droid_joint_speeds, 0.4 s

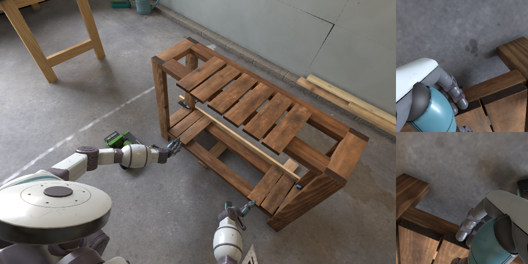R joints 84 36 -67 70 -6 -39 -94, 978 -340 177, 98 -20 -2, -1 4 -100, 30, tips 21 32 153, 30 83 154, 6 83 155. L joints 84 35 -64 69 -5 -38 -97, 990 337 179, 98 21 -2, 0 7 100, 30, tips 21 -32 153, 30 -83 155, 6 -83 154. Torso joints 11. Base. Camera 337 -342 1585, 47 36 -80, 67 -74 6

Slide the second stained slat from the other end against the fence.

[0.01, -0.01, -0.06, -0.03, -0.19, -0.18, -0.08, 0.74, 0.000, 0.000, 0.000, 0.000, 0.000, 0.000, 0.000, 0.000, 0.000, 0.00, 0.00, 0.00, 0.00, 0.00, 0.00, 0.00, 0.70, 0.000, 0.000, 0.000, 0.000, 0.000, 0.000, 0.000, 0.000, 0.000, 0.000, 0.000, 0.000, 0.000]
